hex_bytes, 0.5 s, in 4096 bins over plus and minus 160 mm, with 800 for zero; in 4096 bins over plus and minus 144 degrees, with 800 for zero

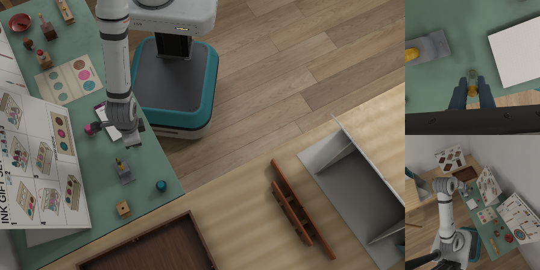R -217 1160 465, 0 100 0, -29 0 96, 16. Base. Camera 1206, 0 92 38, 100 0 0

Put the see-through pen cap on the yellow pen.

8027FD7448008007C7FFB800800800
